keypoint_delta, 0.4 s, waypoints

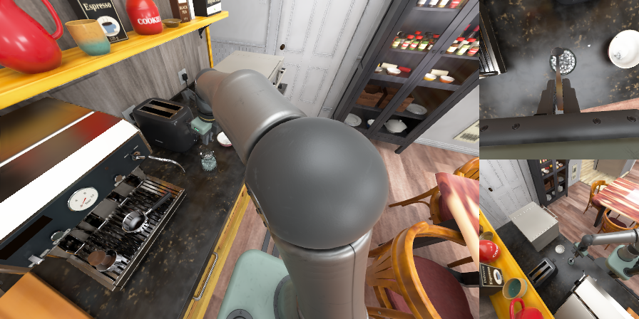R -120 403 435, -21 97 15, 50 -3 86, 9. Base. Camera 1521, 0 76 64, 100 0 0

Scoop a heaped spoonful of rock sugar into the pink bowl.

R485497494513501501507503483
